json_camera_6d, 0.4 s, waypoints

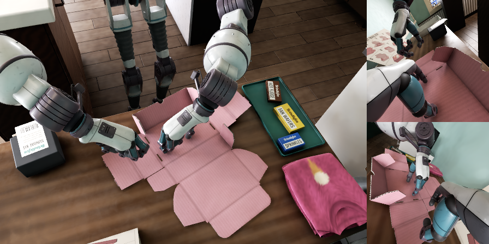R -169 95 830, 5 57 82, 98 14 -15, 25, tips 24 27 133, 25 90 135, 9 54 92. L -21 67 926, -5 55 83, 81 -47 35, 48, tips 23 -11 153, 21 -105 154, 9 -54 93. Base. Camera 835, 4 -55 -84
{"right": {"position": [-0.169, 0.095, 0.830], "rotation": [0.201, -0.811, 0.550, 0.978, 0.137, -0.155], "gripper": 0.025, "thumb": [0.024, 0.027, 0.133], "index": [0.025, 0.090, 0.135], "middle": [0.009, 0.054, 0.092]}, "left": {"position": [-0.021, 0.067, 0.926], "rotation": [-0.582, -0.693, 0.425, 0.812, -0.466, 0.351], "gripper": 0.048, "thumb": [0.023, -0.011, 0.153], "index": [0.021, -0.105, 0.154], "middle": [0.009, -0.054, 0.093]}, "base": [0.000, 0.000, 0.000]}

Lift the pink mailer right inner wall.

{"right": {"position": [-0.205, 0.077, 0.851], "rotation": [0.483, -0.720, 0.498, 0.874, 0.367, -0.318], "gripper": 0.025, "thumb": [0.024, 0.027, 0.133], "index": [0.025, 0.090, 0.135], "middle": [0.009, 0.054, 0.093]}, "left": {"position": [-0.022, 0.077, 0.946], "rotation": [-0.581, -0.697, 0.420, 0.812, -0.459, 0.361], "gripper": 0.033, "thumb": [0.024, -0.021, 0.153], "index": [0.022, -0.098, 0.154], "middle": [0.009, -0.054, 0.093]}, "base": [0.000, 0.000, 0.000]}
